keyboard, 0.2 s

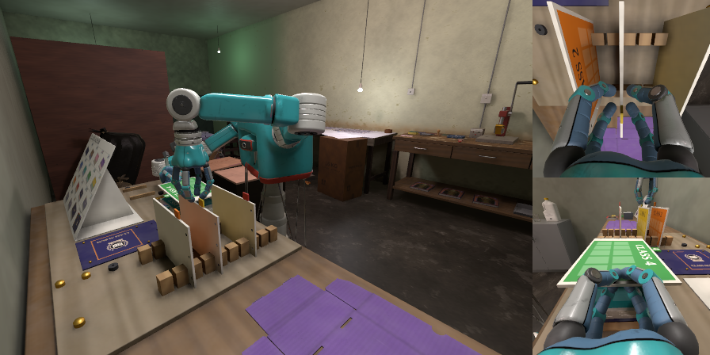R -355 314 956, 63 7 -77, -58 70 -41, 4, tips 0 -7 122, 7 0 123, 0 10 122, -10 0 122. L -181 227 588, -1 100 0, 7 0 100, 24, tips 0 19 123, 19 0 123, 0 -19 123, -18 0 123. Base. Camera 410, 0 30 95, 100 1 0

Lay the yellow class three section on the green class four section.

R> f4 x4 L> f13 x1
